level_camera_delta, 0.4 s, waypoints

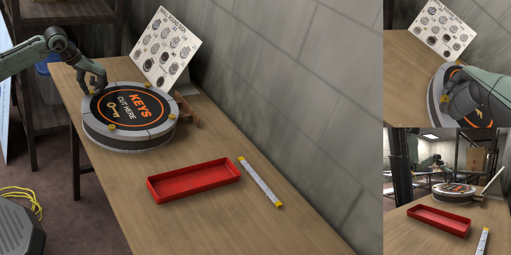R -264 808 1262, 1 100 0, 87 0 49, 16, tips 20 39 148, 30 75 150, 7 72 150, -13 52 67. Base. Camera 908, 9 59 80, 99 -16 0

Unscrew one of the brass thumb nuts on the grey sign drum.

R500499500500497500499t500499500i500500500r499500501 B500500500
